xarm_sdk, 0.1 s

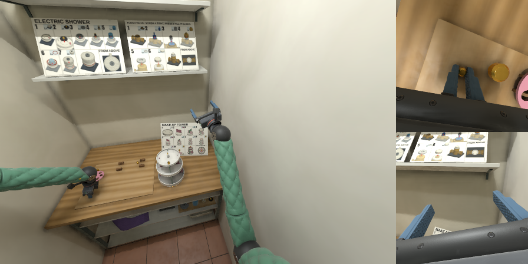R 816 47 1395, 85 48 24, 42 -87 26, 110. L 556 770 844, -14 29 -95, 90 43 0, 14. Base. Camera 150 16 1715, 80 6 -59, 8 -100 0
right.set_servo_cartesian([815.7, 47.5, 1395.2, 47.9, -69.1, 159.6])
right.set_gripper_position(850)
left.set_servo_cartesian([555.6, 769.8, 844.1, -179.9, -18.6, 115.4])
left.set_gripper_position(109)
base.move(0.0, 0.0, 0.0)

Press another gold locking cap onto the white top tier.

right.set_servo_cartesian([816.4, 47.5, 1394.8, 48.0, -69.1, 159.5])
left.set_servo_cartesian([556.8, 769.3, 864.6, -179.9, -18.6, 115.4])
left.set_gripper_position(0)
